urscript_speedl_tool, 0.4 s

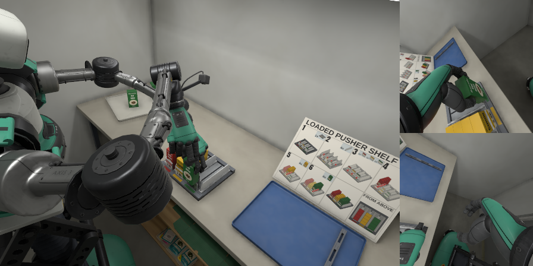R -16 438 492, -4 99 16, 46 16 -88, 51, tips 15 14 124, 24 80 126, 6 80 125, -10 40 66, -22 39 60. L 4 616 619, -4 100 5, -70 -6 71, 50, tips 16 -15 124, 23 -81 125, 6 -80 125, -10 -43 55, -22 -42 51. Base. Camera 772, 4 60 80, 100 -6 0

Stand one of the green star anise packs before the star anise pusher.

speedl(in_tool([0.000, 0.000, 0.000, 0.00, 0.00, 0.00]), a=5) # right
rq_move(119) # right
set_thumb([0.000, 0.000, 0.000]) # right
set_index([0.000, 0.000, 0.000]) # right
set_middle([0.000, 0.000, 0.000]) # right
set_ring([0.000, 0.000, 0.000]) # right
set_little([0.000, 0.000, 0.000]) # right
speedl(in_tool([-0.087, 0.002, 0.014, 0.01, -0.19, -0.01]), a=5) # left
rq_move(161) # left
set_thumb([0.000, 0.000, 0.000]) # left
set_index([0.000, 0.000, 0.000]) # left
set_middle([0.000, 0.000, 0.000]) # left
set_ring([0.000, 0.000, 0.000]) # left
set_little([0.000, 0.000, 0.000]) # left
set_base([0.000, 0.000, 0.000])
